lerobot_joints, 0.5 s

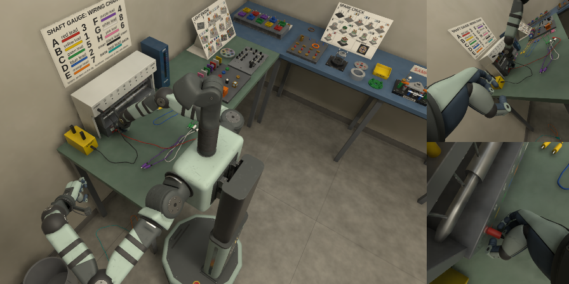R joints 100 -9 16 58 21 -14 111, 678 -85 893, 57 51 -64, -3 -77 -64, 14, tips 14 21 90, 14 58 91, 6 36 61, -8 34 54. L joints 148 101 50 117 59 -32 -98, 392 302 1100, 5 -41 -91, -67 67 -33, 14, tips 14 -21 90, 14 -58 92, 5 -37 62, -8 -34 56. Torso joints 807. Base. Camera -226 521 2106, 28 -55 -79, -84 -53 8
{"right_j1.pos": 99.8, "right_j2.pos": -8.7, "right_j3.pos": 15.7, "right_j4.pos": 58.3, "right_j5.pos": 21.2, "right_j6.pos": -13.8, "right_j7.pos": 111.2, "right_grip.pos": 17, "right_thumb_x.pos": 13.8, "right_thumb_y.pos": 20.7, "right_thumb_z.pos": 90.2, "right_index_x.pos": 14.3, "right_index_y.pos": 58.4, "right_index_z.pos": 91.1, "right_middle_x.pos": 5.7, "right_middle_y.pos": 36.2, "right_middle_z.pos": 60.7, "right_ring_x.pos": -8.1, "right_ring_y.pos": 33.8, "right_ring_z.pos": 53.8, "left_j1.pos": 148.4, "left_j2.pos": 101.4, "left_j3.pos": 49.5, "left_j4.pos": 117.1, "left_j5.pos": 58.9, "left_j6.pos": -32.0, "left_j7.pos": -97.8, "left_grip.pos": 17, "left_thumb_x.pos": 14.2, "left_thumb_y.pos": -21.1, "left_thumb_z.pos": 90.3, "left_index_x.pos": 14.1, "left_index_y.pos": -58.1, "left_index_z.pos": 91.6, "left_middle_x.pos": 4.6, "left_middle_y.pos": -36.7, "left_middle_z.pos": 62.3, "left_ring_x.pos": -8.2, "left_ring_y.pos": -33.6, "left_ring_z.pos": 55.6, "t1.pos": 806.7, "forward.pos": 0.0, "left.pos": 0.0, "turn_left.pos": 0.0}

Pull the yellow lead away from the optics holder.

{"right_j1.pos": 104.1, "right_j2.pos": -7.0, "right_j3.pos": 16.8, "right_j4.pos": 66.2, "right_j5.pos": 21.3, "right_j6.pos": -10.5, "right_j7.pos": 111.9, "right_grip.pos": 6, "right_thumb_x.pos": 14.9, "right_thumb_y.pos": 28.6, "right_thumb_z.pos": 88.0, "right_index_x.pos": 15.3, "right_index_y.pos": 51.0, "right_index_z.pos": 88.2, "right_middle_x.pos": 5.7, "right_middle_y.pos": 36.2, "right_middle_z.pos": 60.9, "right_ring_x.pos": -8.1, "right_ring_y.pos": 33.6, "right_ring_z.pos": 54.4, "left_j1.pos": 148.4, "left_j2.pos": 101.4, "left_j3.pos": 49.6, "left_j4.pos": 117.2, "left_j5.pos": 59.0, "left_j6.pos": -32.0, "left_j7.pos": -97.8, "left_grip.pos": 16, "left_thumb_x.pos": 14.3, "left_thumb_y.pos": -21.0, "left_thumb_z.pos": 90.3, "left_index_x.pos": 13.9, "left_index_y.pos": -58.0, "left_index_z.pos": 91.2, "left_middle_x.pos": 4.6, "left_middle_y.pos": -36.9, "left_middle_z.pos": 62.5, "left_ring_x.pos": -8.2, "left_ring_y.pos": -33.3, "left_ring_z.pos": 55.6, "t1.pos": 806.7, "forward.pos": -0.1, "left.pos": 0.1, "turn_left.pos": 0.0}
